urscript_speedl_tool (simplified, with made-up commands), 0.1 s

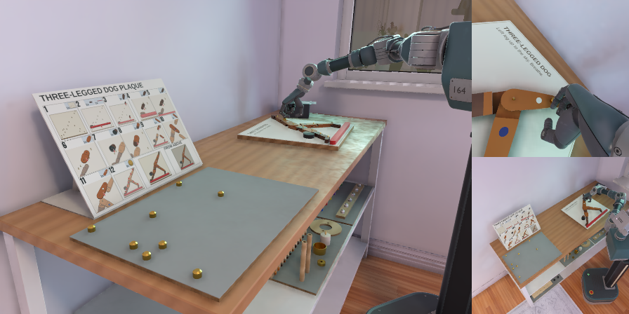R 260 326 1587, 14 99 -4, -96 15 23, 10, tips 17 28 107, 18 63 105, 6 43 74, -10 40 66, -21 39 60. Base. Camera 368, 0 31 95, 100 0 0

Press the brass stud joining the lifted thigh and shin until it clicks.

speedl(in_tool([0.000, 0.000, 0.000, 0.00, 0.00, 0.00]), a=5)
rq_move(222)
set_thumb([0.000, 0.000, 0.000])
set_index([-0.001, 0.019, 0.027])
set_middle([0.000, 0.000, 0.000])
set_ring([0.000, 0.000, 0.000])
set_little([0.000, 0.000, 0.000])
set_base([0.000, 0.000, 0.00])
